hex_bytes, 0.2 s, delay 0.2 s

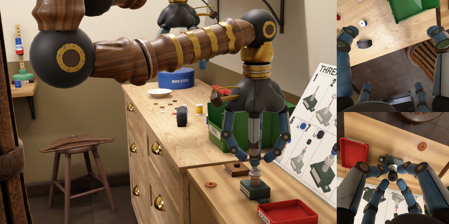R 185 345 920, 0 100 0, 26 0 97, 35, tips 0 -27 179, 27 0 179, 0 27 179, -27 0 179. L 30 186 1362, 0 100 0, 60 0 -80, 195, tips 0 110 179, 110 0 179, 0 -110 179, -110 0 179. Camera 444, -1 25 97, 100 4 0

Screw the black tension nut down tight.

8017FC7FE7F580933CD30800800800800800800800800800800800800800800800800800800000800800800800800800800800800800800800
